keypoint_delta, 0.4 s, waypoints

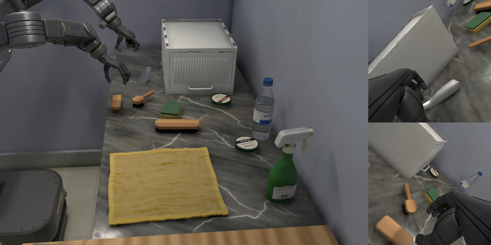R -235 640 1352, 0 100 0, 100 0 8, 43, tips 13 14 104, 18 69 106, 3 71 105, -10 71 102, -23 72 92. L -229 645 1647, -1 100 0, -100 -1 5, 34, tips 13 -6 95, 13 -69 91, 5 -37 62, -8 -33 56, -18 -33 50. Base. Camera 1530, 1 52 86, 100 -2 0

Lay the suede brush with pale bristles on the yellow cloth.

R492553518494500500507500501t500494500i500502500m500500500r500499500l500500500 L570567512507501503498500497t500498497i499500500m500500500r500500500l500500500
